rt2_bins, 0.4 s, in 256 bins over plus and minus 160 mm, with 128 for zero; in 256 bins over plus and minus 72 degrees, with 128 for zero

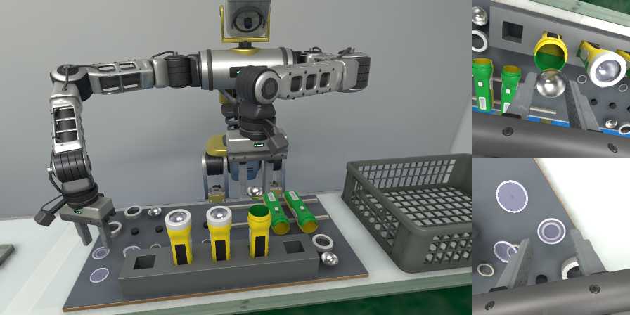R 422 -425 56, 0 0 -100, -34 -94 0, 48. L 495 -48 222, -1 0 -100, 0 -100 0, 37. Base. Camera 957 -138 520, -89 10 -44, 12 99 -2

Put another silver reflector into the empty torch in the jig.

0 128 128 128 128 128 128 144 141 132 120 128 128 128 171 128 128 128
